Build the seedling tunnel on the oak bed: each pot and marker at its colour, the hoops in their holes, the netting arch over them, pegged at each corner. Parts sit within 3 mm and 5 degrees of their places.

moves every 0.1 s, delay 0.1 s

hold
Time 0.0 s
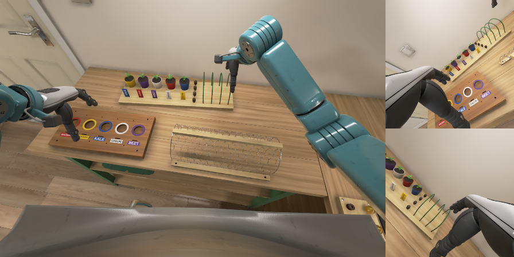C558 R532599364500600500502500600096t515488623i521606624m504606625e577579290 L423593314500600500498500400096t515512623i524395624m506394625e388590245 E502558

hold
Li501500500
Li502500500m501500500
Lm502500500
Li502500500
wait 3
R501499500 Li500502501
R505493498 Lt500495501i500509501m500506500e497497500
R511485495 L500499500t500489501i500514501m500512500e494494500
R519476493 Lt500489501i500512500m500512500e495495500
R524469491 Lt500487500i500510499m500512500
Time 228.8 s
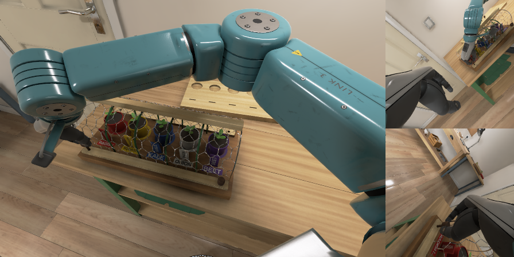C550 R431581306509598520403504526005t516532624i516560625m506544567e520529312 L381541271500600500467500406015t515475624i515432625m506457574e370532190 E480550

Rt500501500i500499500
Rt500499500i500501500m500500499
Ri500501500
Rt500498500i500502500
Rt500497500i500503500
Rt500495500i500506500m500500501
Rm500500502
Rt499497500
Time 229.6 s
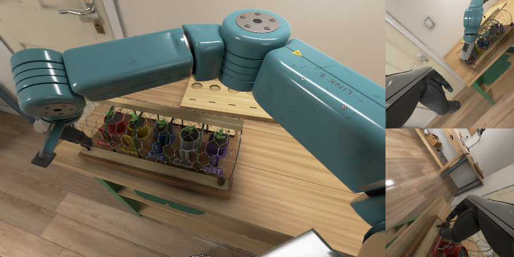C550 R431581306509598520403504526012t516528624i516565625m507544567e520529312 L381541271500600500467500406015t515475624i515432625m506457574e370532190 E480550

Rm500500502
R500499500i499501500m500500502
R500492500m500500502
R501486500m500500502
R505484498500502501500m500500502
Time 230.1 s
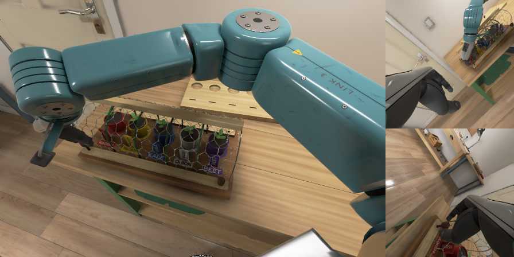C550 R431580306509598520403504526015t515526624i515568625m507544570e520529312 L381541271500600500467500406015t515475624i515432625m506457574e370532190 E480550

R509486497499504502500m500500502
R512491496498506503500m500500502
R513497495498506504500m500500502
R509500497499504503500m500500502
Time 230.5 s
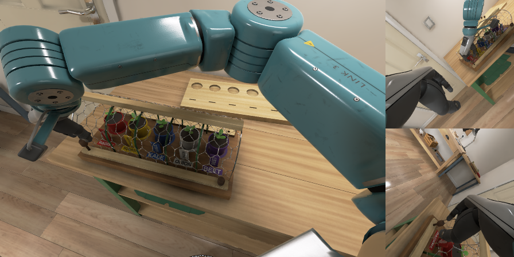C550 R434574305507598518405501531015t515526624i515568625m507543572e523526313 L381541271500600500467500406015t515475624i515432625m506457574e370532190 E480550

hold
hold
hold
hold
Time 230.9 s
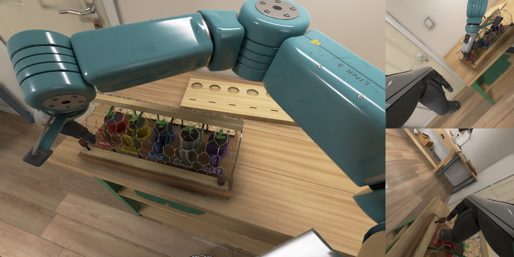C550 R436574304505598517406499534015t515526624i515568625m507543574e525526314 L381541271500600500467500406015t515475624i515432625m506457574e370532190 E480550

R500504500
R499508499499500499500
R500510500
R500510501
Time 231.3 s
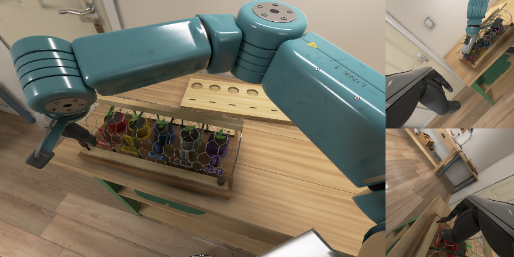C550 R436577304506599516406500534015t515526624i515568625m507543574e525528314 L381541271500600500467500406015t515475624i515432625m506457574e370532190 E480550

R501510501
R501511501
R501511501
R502512501500500499500
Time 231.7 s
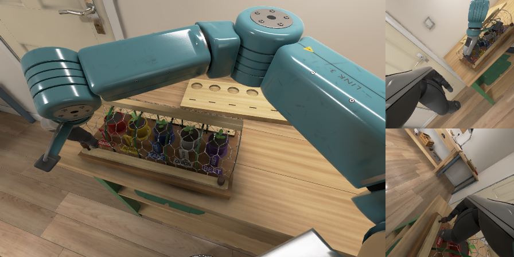C550 R435579304505599516406499534014t515526624i515566625m507543574e525529315 L381541271500600500467500406015t515475624i515432625m506457574e370532191 E480550

R502513501
Ri501503501
hold
Ri501504502
Ri500505502
R502515500
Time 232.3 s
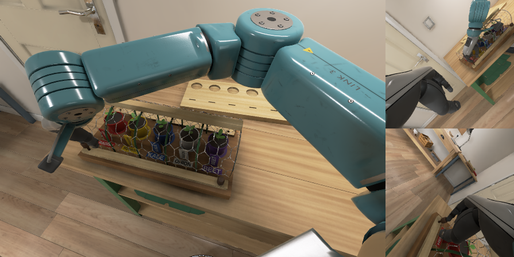C550 R435579305503598517406497534014t515526624i515566624m507543574e525530315 L381541271500600500467500406015t515475624i515432625m506457574e370532191 E480550

R502518501i500506502
R502519501
Ri500507503
hold
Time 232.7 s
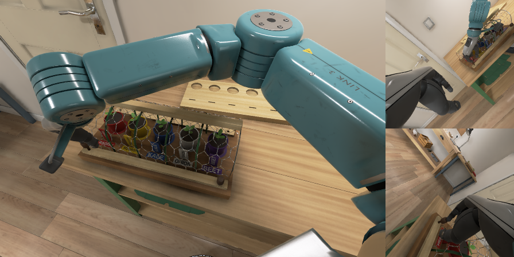C550 R435579305502598518406496534014t515526624i515565624m507543574e525530316 L381540271499600500467500406015t515475624i515432625m506457574e369532191 E480550

Ri500508503
hold
R504517501
R503506501i502495500e498496499
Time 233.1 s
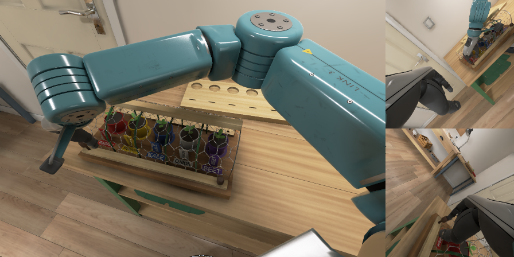C550 R435580305502598518406496534019t515526624i514577627m507543574e525531315 L381541271500600500467500406015t515475624i515432625m506457574e370532191 E480550

R504497501i503493499
R503491501i502491499
R501488500i501491498
R500490499
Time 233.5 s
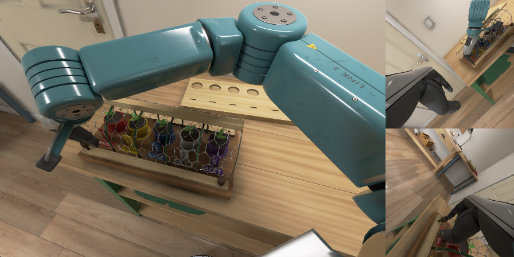C550 R436578304505598517406499534017t515525624i516572627m507543574e525528315 L382540271500600500467500406015t515475624i515432625m506457574e370532190 E480550

Ri499498499
Ri499500500
Ri499501500
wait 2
R500505500
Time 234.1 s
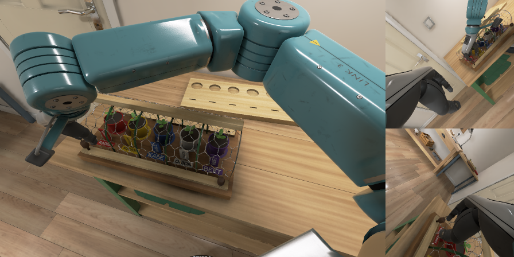C550 R436575304506598516406500534015t515526624i515567625m507543574e525526314 L382540271500600500467500406015t515475624i515432625m506457574e370532190 E480550

R500509499
R500511499
R500510500
R500510500
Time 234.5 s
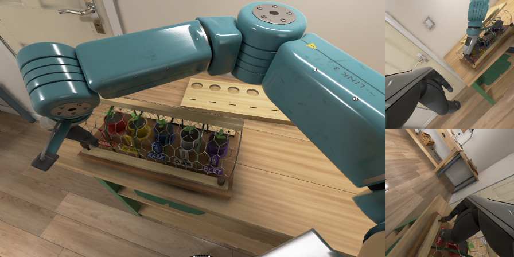C550 R436578304506598516406500534015t515526624i515567625m507543574e525528314 L382540271500600500467500406015t515475624i515432625m506457574e370532190 E480550

R501514501
R501517501i500502501
R502519502
R502519501i500504502
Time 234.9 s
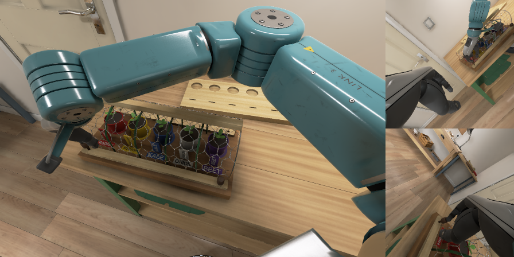C550 R435579305503598517406497534014t515526624i515565624m507543574e525529315 L381540271500600500467500406015t515475624i515432625m506457574e370532191 E480550

R503519501i500506502
hold
Ri500508503
R503518501
R503511501i500509503
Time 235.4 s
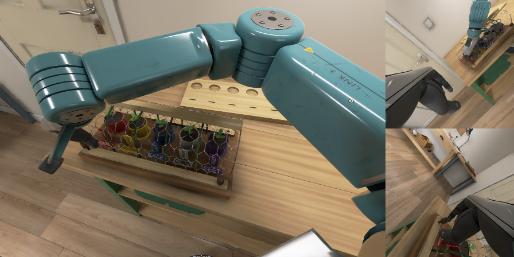C550 R435579305502598518406496534013t515526624i515564624m507543574e525530315 L381540271500600500467500406015t515475624i515432625m506457574e369532191 E480550

R503504501
R502497501i501506501e498492498
R501491501i501503500
R500491500i500499500
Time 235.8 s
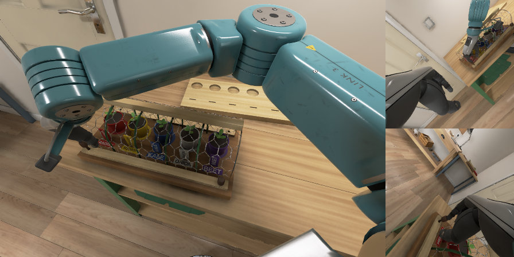C550 R436578304505598517406499534017t515526624i515572627m507543574e525528315 L382540271500600500467500406015t515475624i515432625m506457574e370532190 E480550

Ri500495499
hold
hold
hold
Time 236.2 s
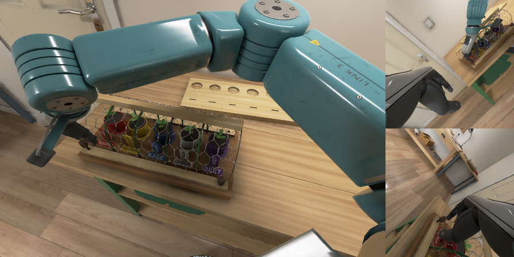C550 R436576304506598516406500534016t515526624i516569626m507543574e525526314 L382540271500600500467500406015t515475624i515432625m506457574e370532190 E480550

R498504500
R497508500
R498510500
R500509500
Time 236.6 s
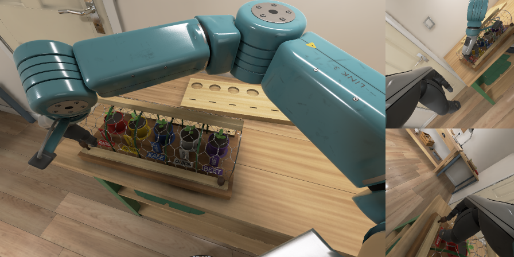C550 R435578304506598516406500534016t515525624i516569626m507543574e524527314 L382540271500600500467500406015t515475624i515432625m506457574e370532190 E480550

R501510500
R502513500i500499500
R503516500
R504518501
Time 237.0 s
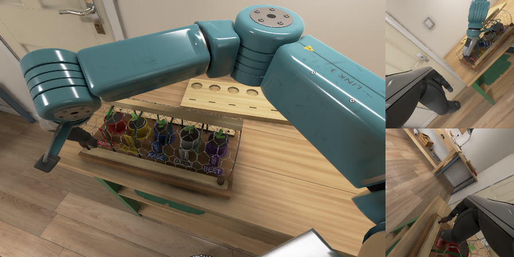C550 R435579305504598517406498534015t515525624i515568625m507543574e524529315 L381540271500600500467500406015t515475624i515432625m506457574e370532191 E480550

R504519501
hold
Ri500501500
Ri500502500m499500501
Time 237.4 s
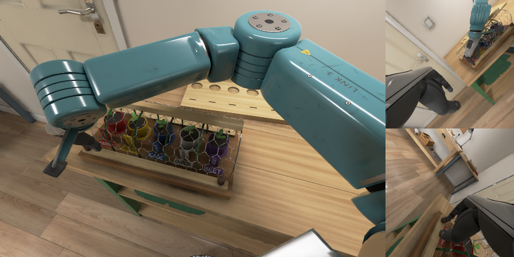C550 R436582304505598517406499534014t515526624i515566625m507543574e525531315 L381540271500600500467500406015t515475624i515432625m506457574e370532191 E480550

hold
R501507501
R501509501i499502501
R502511501
R502513501i499503501
Ri500504501
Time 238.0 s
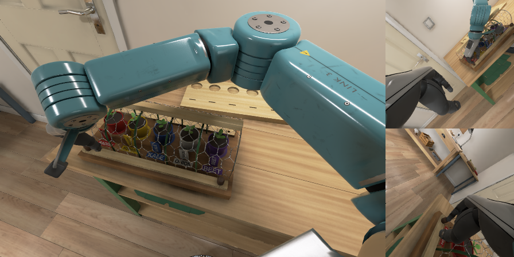C550 R435582304504598517406498534014t515526624i515566625m506543575e525531315 L381540271500600500467500406015t515475624i515432625m506457574e370532191 E480550

Ri500505502
hold
Ri500506502
R502511501
R502503501i500507502
R502492501
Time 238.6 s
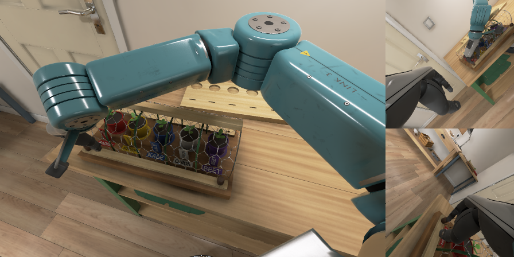C550 R435582305504598517406497534014t515526624i515566625m506543575e525531315 L381540271500600500467500406015t515475624i515432625m506457574e370532191 E480550

R501474501i500506501e501483498
R500457501498500500500i500499500e502475497
R502451501498499500500i500497499e504475497
R504453502498499500500i500496499e506476497
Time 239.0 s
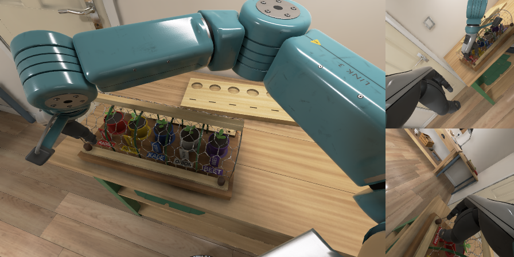C550 R436572304505599516406500534017t515526624i515572627m506543575e526525314 L382540271500600500467500406015t515475624i515432625m506457574e370532190 E480550

R507457503498499500500
R509462503
R513468505499499500500
R517473507498499501500
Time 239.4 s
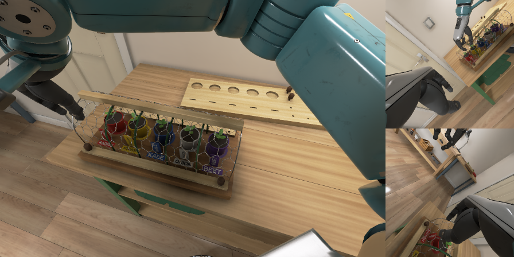C550 R439554305505599513405500533015t515526624i516568626m506543575e529516313 L382540271500600500467500406015t515475624i515432625m506457574e370532190 E480550

R522480509
R525486510499499500500
R528492511499499500500
R531498512498499500500
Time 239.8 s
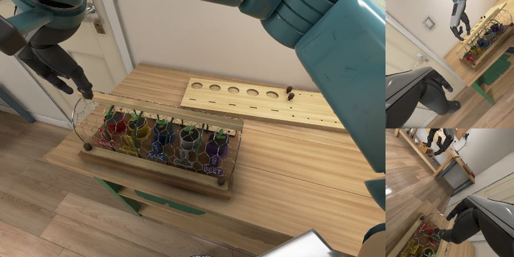C550 R448544309504599511405500531015t515526624i516568626m506543575e537514316 L381540271500600500467500406015t515475624i515432625m506457574e370532190 E480550

R535504514e536507508
R539509515498499500500e540510507
R544512517498499500500e546513505
R548514519498499500500
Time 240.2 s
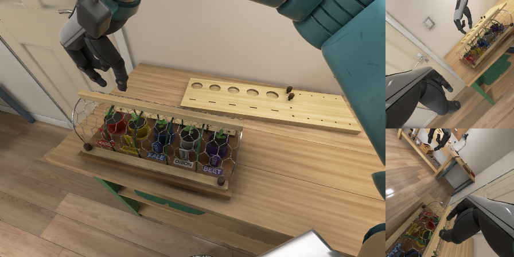C550 R462545315503600509405500530015t515526624i516568626m506543575e553517319 L381540271500600500467500406015t515475624i515432625m506457574e370532190 E480550

R550515519498499500500
R550515519497499500500
R549514519497499500500
R549514519498498500500
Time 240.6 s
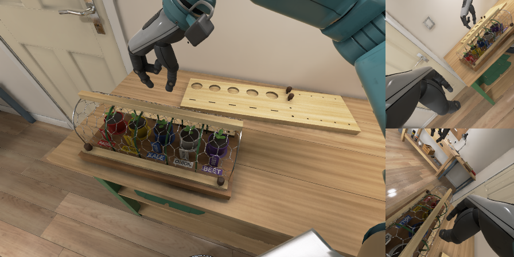C550 R483552323502600506404500528015t515526624i516568626m506543575e575525319 L381541271500600500467500406015t515475624i515432625m506457574e370532190 E480550

R549514520498498500500
R549514520498499500500e543512480
R550514519498499500500e540509477
R550514519498499500500
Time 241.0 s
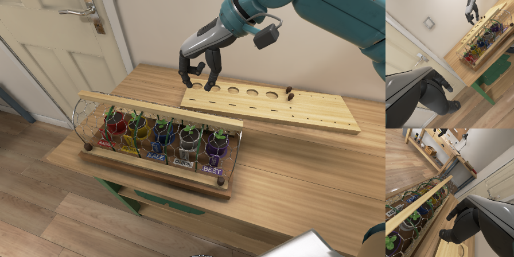C550 R504557331501600503403500526015t515526624i516568626m506543575e594532312 L381540271500600500467500406015t515475624i515432625m506457574e370532190 E480550

R550514519498499500500
R549515519497499500500
R549515520
R549515520498499500500
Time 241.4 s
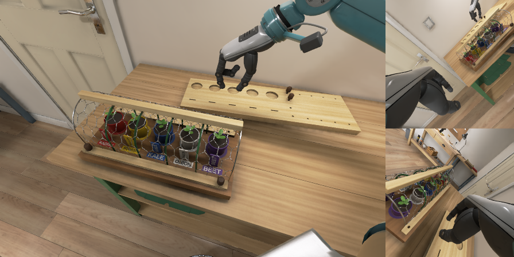C550 R526564339500600500403500525015t515526624i516568626m506543575e608537302 L381541271500600500467500406015t515475624i515432625m506457574e370532190 E480550

R550514519498498500500
R550514519498498500500
R549514519498499500500
R549515519498499500500
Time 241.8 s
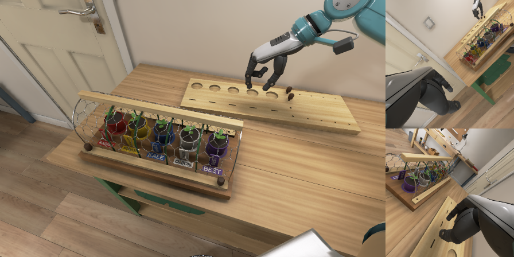C550 R547570348499600497403500522015t515526624i516568626m506543575e616538294 L381541271500600500467500406015t515475624i515432625m506457574e370532190 E480550

R549515520498499500500
R549514520498499500500
R547513518498499500500
R543513516499499500500e496499506
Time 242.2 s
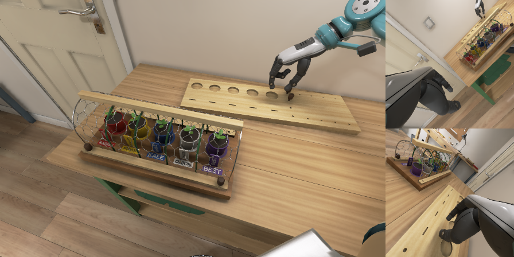C550 R568576356498600493402500521015t515526624i516568626m506543575e617540292 L381541271500600500467500406015t515475624i515432625m506457574e370532190 E480550

R532510513499499500500
R521506509
R510503504
hold
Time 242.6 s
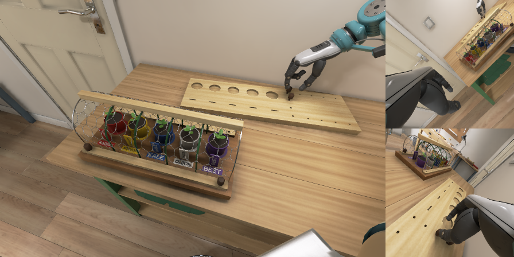C550 R582580361498600491402499520015t515526624i516568626m506543575e615540295 L381540271500600500467500406015t515475624i515432625m506457574e370532190 E480550

hold
hold
hold
R500505500
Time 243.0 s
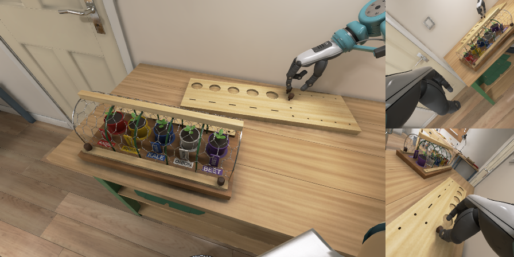C550 R583580362498600491402500520015t515526624i516568626m506543575e615540295 L381540271500600500467500406015t515475624i515432625m506457574e370532190 E480550

R500511500
R500515500
R500515500
R500513501
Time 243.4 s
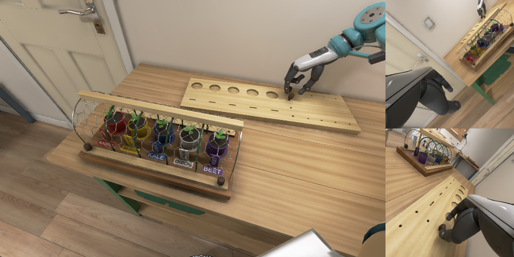C550 R583585362498600492402500520015t515526624i516568626m506543575e615541295 L381540271500600500467500406015t515475624i515432625m506457574e370532190 E480550

R500511500
R500507500
hold
hold
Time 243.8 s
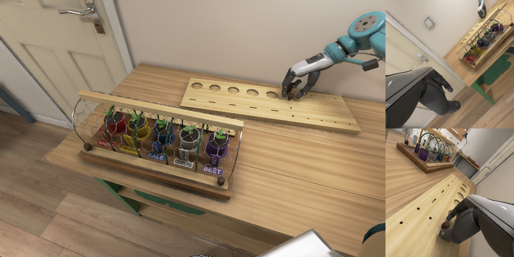C550 R583589362498600492402500520015t515526624i516568626m506543575e615542295 L381540271500600500467500406015t515475624i515432625m506457574e370532190 E480550

hold
Rt500505500i500494500
hold
Rt500505500i500494500
Rt500504500i500494500
Rt500504500i500494500
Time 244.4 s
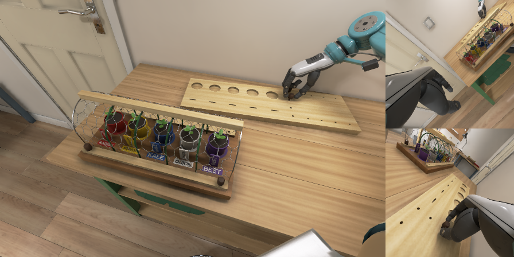C550 R583589362498600492402500520008t515530624i516563626m506543575e615542294 L381540271500600500467500406015t515475624i515432625m506457574e370532190 E480550

Rt500504500i501493500
Rt500502499i500496499m500500499
Rt500506498i501493497m501500498
Rt500509497i501492496m501500497
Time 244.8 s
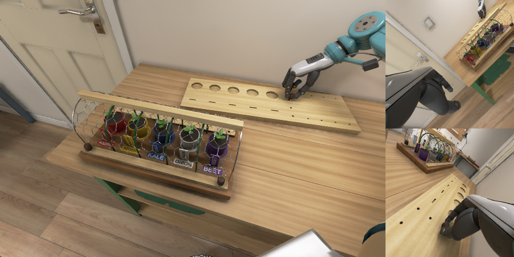C550 R583589362498600492402500520005t515531625i516559627m506543575e615542295 L381540271500600500467500406015t515475624i515432625m506457574e370532190 E480550

Rm500500497
Rt501510498i501492498m500500497
Rt501509498m500500497
R500495500m500500497
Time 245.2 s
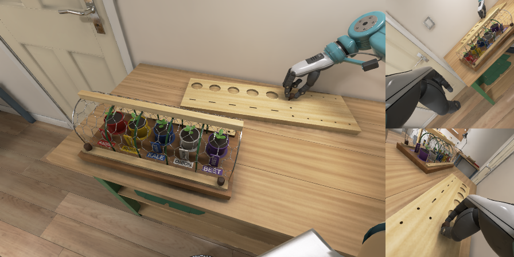C550 R583589362498600492402500520004t515532624i516559625m506544571e615542294 L381540271500600500467500406015t515475624i515432625m506457574e370532190 E480550

R500487500
R498480500t501508498m500500497
R493477499
R482477498
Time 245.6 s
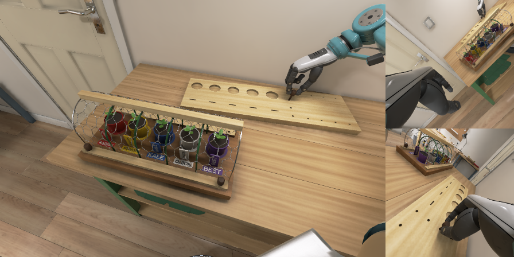C550 R583584362498600492402500520004t515533624i516559626m506544568e615541295 L381540271500600500467500406015t515475624i515432625m506457574e370532190 E480550

R470479497499500500500m500500497
R459482496
R450485495
R447488494m500501498e491495511
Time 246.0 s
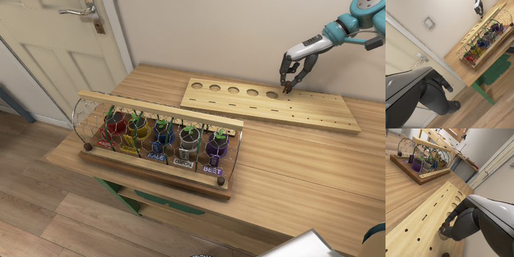C550 R571575360498600491402500520004t515533624i516559626m506544565e614540296 L381540271500600500467500406015t515475624i515432625m506457574e370532190 E480550

R445490494499501501500
R445490494
R446491494
R446491494
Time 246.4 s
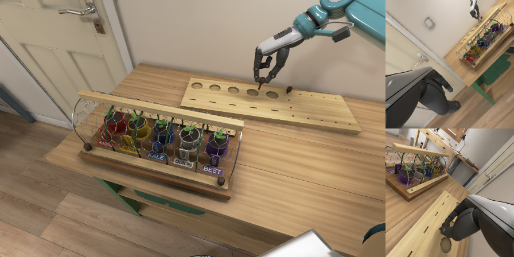C550 R548570358498599490402500521004t515533624i516559626m507545563e609538302 L381540271500600500467500406015t515475624i515432625m506457574e370532190 E480550

R446491494500501500500
R445491495499501500500
R445491494499501501500e471493519
R446491494
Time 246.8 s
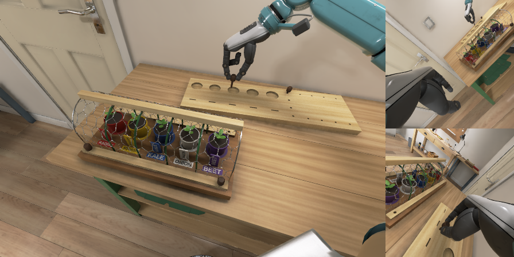C550 R522566355498599489402501522004t515533624i516559626m507545563e595537312 L381540271500600500467500406015t515475624i515432625m506457574e370532190 E480550

R446491494
R445491495
R446491495499501500500
R446490494e459489512
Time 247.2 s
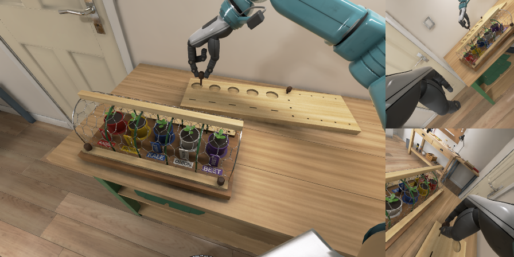C550 R501563352498599489403500522004t515533624i516559626m507545563e583535317 L381540271500600500467500406015t515475624i515432625m506457574e370532190 E480550

R446491494500501501500e459488509
R446491494
R446491494
R446492494500501500500
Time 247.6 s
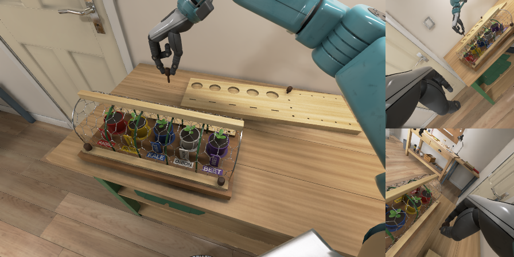C550 R478558350497599488403500524004t515533624i516559626m507545563e565530321 L382540271500600500467500406015t515475624i515432625m506457574e370532190 E480550

R448495495
R453500495500501501500
R459506496
R467513497e469501494
